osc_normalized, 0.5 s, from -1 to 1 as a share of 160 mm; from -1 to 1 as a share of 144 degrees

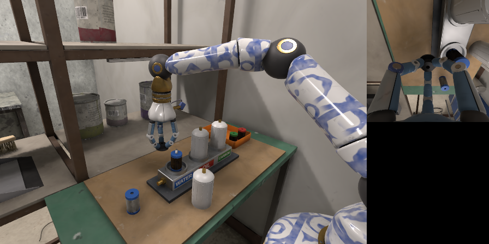R 608 66 135, -1 1 -100, -85 52 2, 20, tips 0 -17 146, 16 9 146, -16 9 146. Base. Camera 151 445 460, 64 -67 -38, -72 -70 3

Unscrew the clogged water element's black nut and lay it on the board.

[0.252, -0.014, -0.529, 0.001, 0.003, -0.031, 0.93, 0.000, 0.000, 0.000, 0.000, 0.000, 0.000, 0.000, 0.000, 0.000, 0.000, 0.000, 0.000]
